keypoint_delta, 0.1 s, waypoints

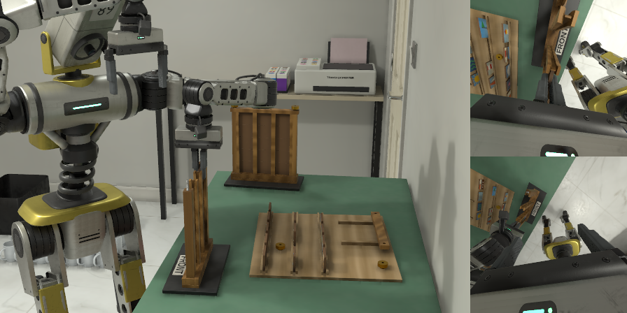R -216 273 1400, 0 100 0, -81 0 -58, 110. L -95 525 1529, -1 100 1, -99 -1 12, 6. Base. Camera 762, 0 30 95, 100 1 0

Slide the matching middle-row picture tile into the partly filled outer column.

R500499500 L529518497438485506445500506 B500500499
